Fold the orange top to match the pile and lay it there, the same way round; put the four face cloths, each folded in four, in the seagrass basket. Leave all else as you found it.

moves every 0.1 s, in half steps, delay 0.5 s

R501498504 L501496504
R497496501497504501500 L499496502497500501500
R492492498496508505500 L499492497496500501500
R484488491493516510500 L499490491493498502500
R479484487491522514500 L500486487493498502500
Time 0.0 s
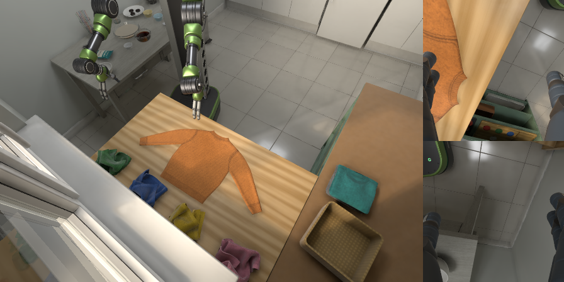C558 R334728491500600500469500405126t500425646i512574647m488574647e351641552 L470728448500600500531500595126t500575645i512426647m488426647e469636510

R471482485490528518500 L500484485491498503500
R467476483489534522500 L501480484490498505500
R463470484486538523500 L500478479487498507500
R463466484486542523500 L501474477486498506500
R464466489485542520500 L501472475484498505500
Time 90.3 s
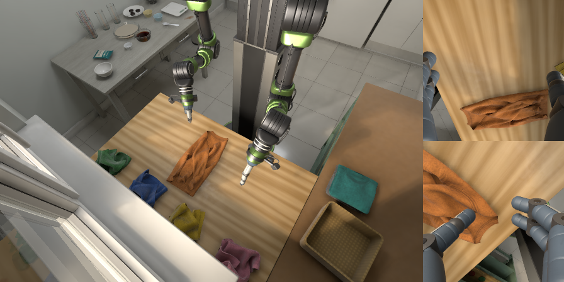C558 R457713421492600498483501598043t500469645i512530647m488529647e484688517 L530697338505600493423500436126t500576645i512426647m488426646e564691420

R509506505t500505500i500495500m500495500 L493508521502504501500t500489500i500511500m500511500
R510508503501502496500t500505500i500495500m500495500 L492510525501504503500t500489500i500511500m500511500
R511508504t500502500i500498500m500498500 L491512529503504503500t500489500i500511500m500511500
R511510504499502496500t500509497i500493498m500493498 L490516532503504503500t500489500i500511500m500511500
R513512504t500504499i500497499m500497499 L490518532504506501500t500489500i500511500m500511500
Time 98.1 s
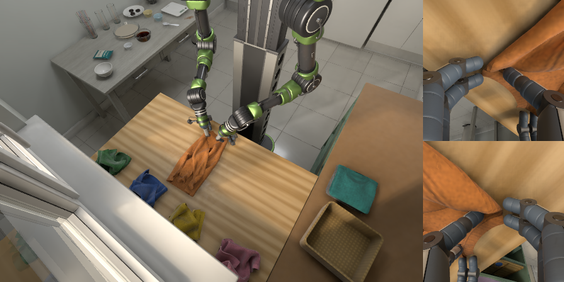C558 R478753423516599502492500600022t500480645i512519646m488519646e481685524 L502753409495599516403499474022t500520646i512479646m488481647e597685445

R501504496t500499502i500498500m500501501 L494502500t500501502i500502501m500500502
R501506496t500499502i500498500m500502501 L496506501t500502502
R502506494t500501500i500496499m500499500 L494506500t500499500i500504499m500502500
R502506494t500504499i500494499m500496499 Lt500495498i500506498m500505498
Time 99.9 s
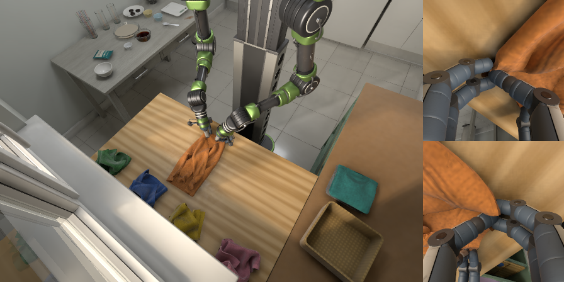C558 R479753420516599502492500600000t500497641i512507644m488503643e480686521 L500753408495599516403500474000t500503640i512491644m488497643e595686443

R483450476494504498500t500502500m500499500 L485448474498496506500t500498500
R481452473 L483450474i500504499m500501500
R481454473494504498500 L482454471498496506500
R481456473496504501500t500503499i500495498 L480456471t500497499m500503499
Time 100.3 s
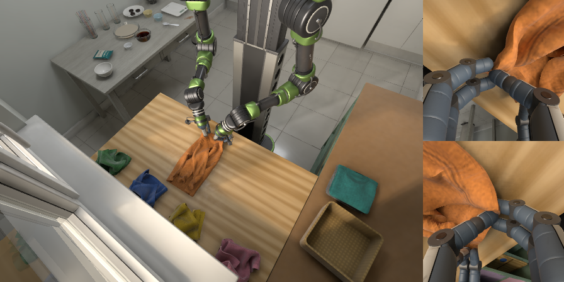C558 R477746417518598498493503600000t500497641i512507644m488503643e481687521 L498746405493598516404497474000t500503641i512491644m488497643e594686444

R480458471494504500500m500497499 L480458469498496506500
R480460471 L479458468498496506500i500505498
R477462468494504500500 L479462466498496506500
R477466468i500494498 L479464466498498506500
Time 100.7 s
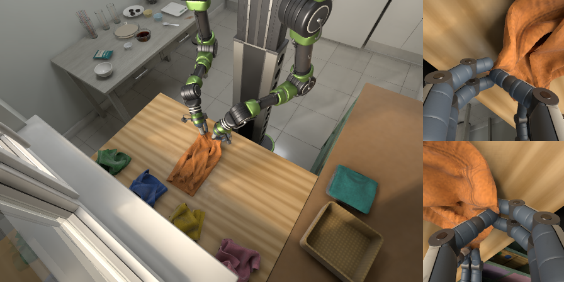C558 R474738413519598495495506600000t500496642i512507645m488504645e482687518 L495737401490598515404494472000t500504642i512491645m488495644e591687444

R477468466494504500500 L478466464498498506500
R475470465494504500500 L478468464498498506500
R475472465494504500500 L477470461498496506500
R476474463494502500500 L477474461496496505500
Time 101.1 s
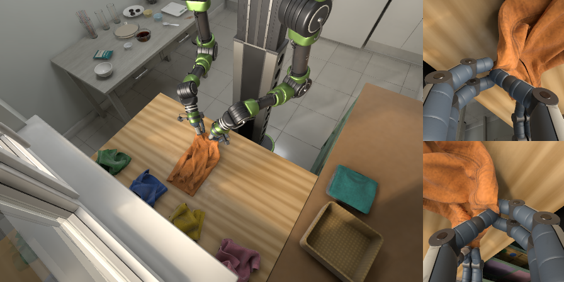C558 R470731408519598491497509600000t500496642i512507645m488504645e482689514 L492730396486598514405491470000t500504642i512491645m488496644e587688442

R476478463494502500500 L475478461496496505500
R476480463494502500500t500504499 L476480463
R483488476 L483486474499498504500
R492492487497502501500 L492492487
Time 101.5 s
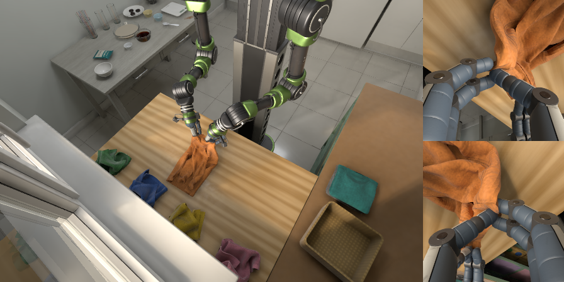C558 R466726402519597488500512599000t500496642i512507646m488504645e481690508 L488725390483598513406487468000t500504642i512491645m488496644e582690440

Rm500496499 L499498497
Ri500493497
hold
Rt500504498m500496498
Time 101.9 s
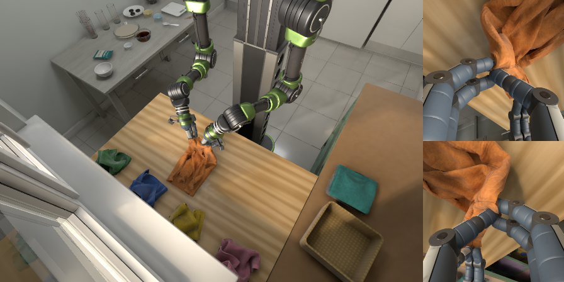C558 R462722396519597484501516599000t500496642i512507646m488504645e480691502 L483721383480597511407485467000t500504642i512491645m488496644e576691436

hold
hold
hold
hold
